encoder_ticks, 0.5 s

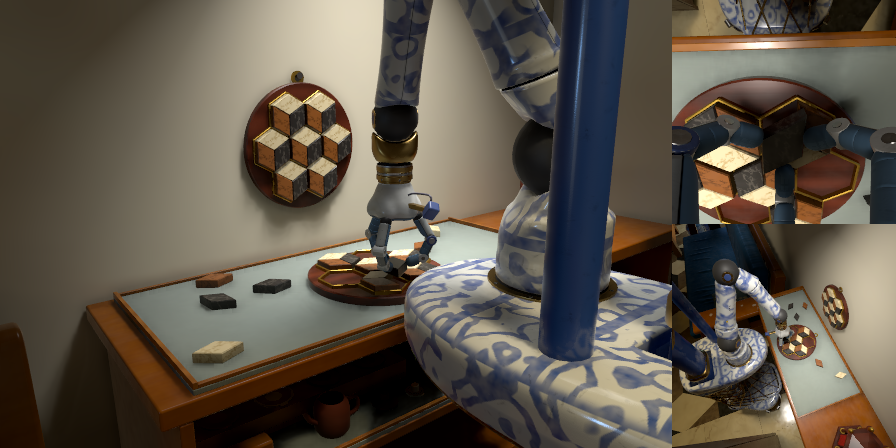R joints -51 22 -50 142 36 28 -88, 342 26 60, 0 0 -100, 52 85 0, 36, tips 0 -28 133, 22 14 132, -21 13 132. Torso joints 537. Base. Camera -343 622 374, 79 -55 -25, -58 -82 -3
1471,2294,1484,3663,2462,2371,1046,36,0,-28,133,22,14,132,-21,13,132,537,0,0,2048

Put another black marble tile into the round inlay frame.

1517,2281,1512,3676,2484,2348,987,22,0,-24,131,20,11,130,-19,10,130,537,0,0,2048
